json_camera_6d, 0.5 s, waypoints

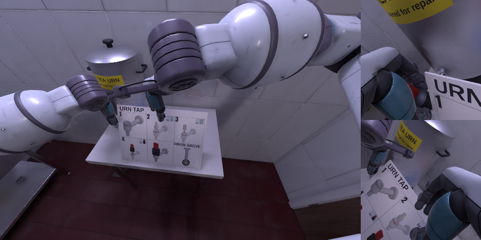R -79 -31 428, -3 64 77, -40 -71 58, 36, tips 21 30 153, 33 86 154, 9 87 154. L -343 -7 600, 0 68 73, 66 55 -51, 33, tips 21 -30 153, 35 -83 155, 9 -83 155. Base. Camera 629, 0 -68 -74
{"right": {"position": [-0.079, -0.031, 0.428], "rotation": [-0.917, 0.286, -0.280, -0.398, -0.711, 0.580], "gripper": 0.036, "thumb": [0.021, 0.030, 0.153], "index": [0.033, 0.086, 0.154], "middle": [0.009, 0.087, 0.154]}, "left": {"position": [-0.343, -0.007, 0.600], "rotation": [0.750, -0.482, 0.454, 0.662, 0.550, -0.509], "gripper": 0.033, "thumb": [0.021, -0.030, 0.153], "index": [0.035, -0.083, 0.155], "middle": [0.009, -0.083, 0.155]}, "base": [0.000, 0.000, 0.000]}

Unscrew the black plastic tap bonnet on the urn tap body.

{"right": {"position": [-0.079, -0.031, 0.428], "rotation": [-0.917, 0.286, -0.280, -0.398, -0.711, 0.580], "gripper": 0.037, "thumb": [0.021, 0.029, 0.153], "index": [0.033, 0.086, 0.155], "middle": [0.009, 0.087, 0.155]}, "left": {"position": [-0.342, -0.006, 0.600], "rotation": [0.945, -0.236, 0.227, 0.328, 0.686, -0.649], "gripper": 0.041, "thumb": [0.021, -0.024, 0.153], "index": [0.035, -0.088, 0.155], "middle": [0.009, -0.089, 0.155]}, "base": [0.000, 0.000, 0.000]}
